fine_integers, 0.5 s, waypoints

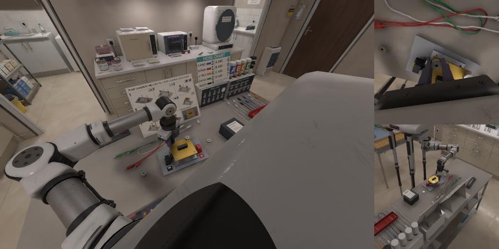R 570 -263 90, 0 0 -100, 33 -95 0, 22. Base. Camera 230 -56 596, 53 -49 -69, -68 -73 0
56959,-26271,9042,30977,5185,-34,2213,0,0,0

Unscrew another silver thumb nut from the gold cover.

56965,-26289,9052,25841,17833,-23,1191,8,8,3
